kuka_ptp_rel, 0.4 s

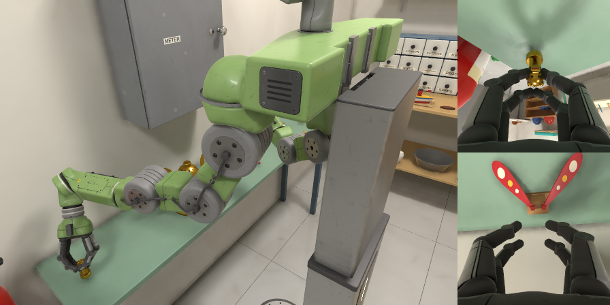R joints 27 -16 63 74 51 -120 -69, 527 -379 170, 42 -2 -91, 7 100 0, 38, tips 18 -27 146, 18 27 146, -18 27 146, -18 -26 147. L joints 15 28 40 19 21 -129 78, 519 424 73, -38 33 -86, -66 -75 0, 11, tips 19 15 146, 18 -12 145, -18 -6 143, -18 6 142. Torso joints 720. Base. Camera -222 601 788, 55 -67 -50, -79 -62 -4

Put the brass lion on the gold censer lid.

R: PTP_REL {A1 0.07, A2 -0.10, A3 0.09, A4 0.08, A5 0.10, A6 -0.08, A7 0.01}
R: GRIP(37.9)
L: PTP_REL {A1 -5.87, A2 -17.75, A3 16.26, A4 9.02, A5 1.81, A6 -6.44, A7 -5.53}
L: GRIP(0.0)
